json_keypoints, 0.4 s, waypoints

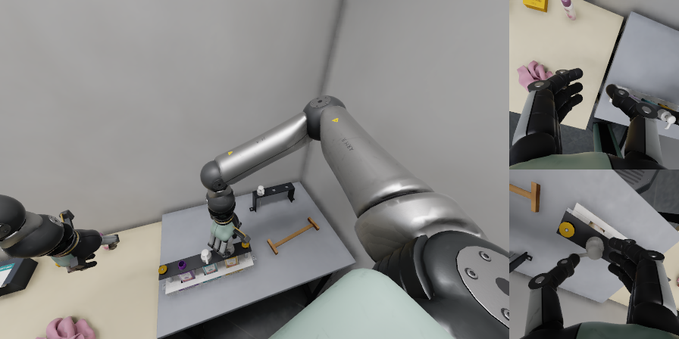R 454 -137 1037, 0 0 -100, -41 91 0, 44, tips 0 -31 145, 23 29 146, 0 30 147, -23 30 147. L 579 206 1118, 35 -2 -94, 1 -100 3, 35, tips 0 28 144, 23 -25 147, 0 -25 146, -23 -25 146. Base. Camera 128 -43 1662, 64 -39 -66, -52 -86 0
{"right": {"points": [454.8, -136.9, 1156.8, 467.3, -166.4, 1036.8, 441.2, -107.9, 1036.8], "thumb": [0.0, -31.5, 144.8], "index": [23.0, 29.4, 146.4], "middle": [0.0, 30.3, 146.9], "ring": [-23.0, 29.5, 146.5]}, "left": {"points": [536.3, 208.1, 1229.9, 578.9, 178.1, 1118.4, 578.4, 233.2, 1117.0], "thumb": [0.0, 27.6, 144.5], "index": [23.0, -25.3, 146.6], "middle": [0.0, -25.2, 146.2], "ring": [-23.0, -25.1, 146.5]}, "base": [0.0, 0.0, 0.000]}

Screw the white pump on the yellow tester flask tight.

{"right": {"points": [456.1, -136.5, 1156.8, 486.5, -143.5, 1036.6, 423.7, -129.2, 1037.1], "thumb": [0.0, -31.7, 144.7], "index": [23.0, 29.1, 146.3], "middle": [0.0, 31.0, 146.1], "ring": [-23.0, 29.2, 146.5]}, "left": {"points": [536.3, 208.2, 1229.9, 579.0, 178.2, 1118.3, 578.4, 233.4, 1116.9], "thumb": [0.0, 27.3, 144.4], "index": [23.0, -25.4, 146.5], "middle": [0.0, -25.2, 146.3], "ring": [-23.0, -25.2, 146.4]}, "base": [0.1, 0.1, 0.000]}
